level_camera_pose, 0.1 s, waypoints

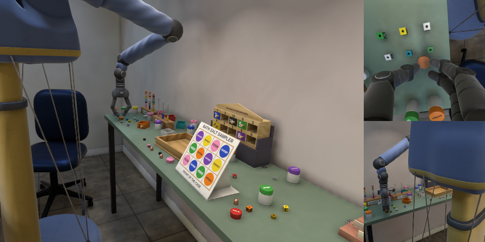R -391 399 1631, 0 100 0, -96 0 -26, 17, tips 0 -20 176, 15 19 178, -15 19 178. Base. Camera 442, 1 26 97, 100 -4 0
R402600658500600500404500474017t500500500i500500500m500500500 B500500500

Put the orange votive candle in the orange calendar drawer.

R402601658500600499403500474017i500499499 B500501500
